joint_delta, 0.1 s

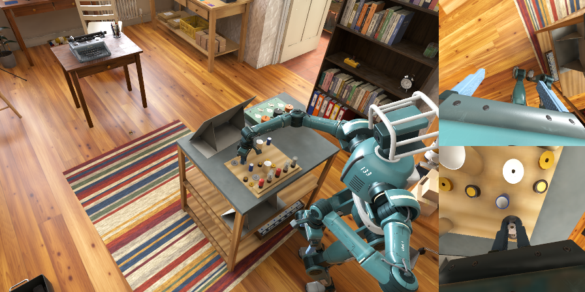R joints 78 36 -81 65 -100 87 57, 581 -267 70, 0 0 -100, 48 88 0, 17. L joints 112 67 -101 123 -78 93 -124, 367 271 208, 0 0 -100, 0 -100 0, 110. Torso joints 352. Base. Camera 770 847 1282, -3 -71 -70, -100 -1 5

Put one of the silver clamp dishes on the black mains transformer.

R537541515553520551510495 L500499500500500501501500 B500500500
